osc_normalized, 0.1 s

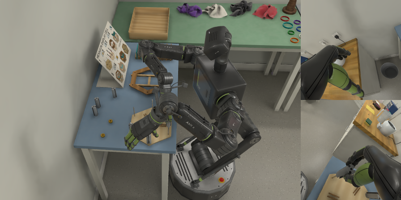R 320 74 1019, -5 4 -100, 36 93 2, 20, tips 15 28 125, 24 63 126, 6 63 126, -10 43 56, -22 42 51. L 523 341 1286, -1 0 -100, -100 0 1, 96, tips 15 12 123, 21 -106 124, 4 -106 125, -13 -107 122, -28 -104 102. Base. Camera 628 951 2207, -15 -65 -75, -96 26 -3

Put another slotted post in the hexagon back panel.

[0.000, 0.002, -0.019, 0.000, 0.000, 0.000, 0.90, 0.000, 0.000, 0.000, 0.000, 0.000, 0.000, 0.000, 0.000, 0.000, 0.000, 0.000, 0.000, 0.000, 0.000, 0.000, 0.000, 0.000, 0.000, 0.000, 0.000, 0.000, -1.00, 0.000, 0.000, 0.000, 0.000, 0.000, 0.000, 0.000, 0.000, 0.000, 0.000, 0.000, 0.000, 0.000, 0.000, 0.000, 0.000, 0.000, 0.000]
